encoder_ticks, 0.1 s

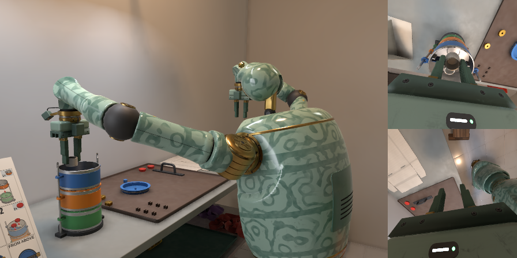R joints 150 59 -102 94 -129 153 64, 464 -354 308, -1 0 -100, -100 -1 1, 36. L joints 140 56 -115 68 -120 128 -26, 560 469 219, 0 1 -100, 18 -98 -1, 34. Torso joints 202. Base. Camera -383 994 462, 64 -76 -14, -76 -65 1
3749,2717,888,3120,584,3792,2774,36,3640,2685,740,2821,680,3501,1755,34,202,0,0,2048

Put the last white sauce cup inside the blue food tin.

3750,2718,887,3121,584,3792,2773,36,3598,2716,767,2867,690,3449,1808,33,202,0,0,2048
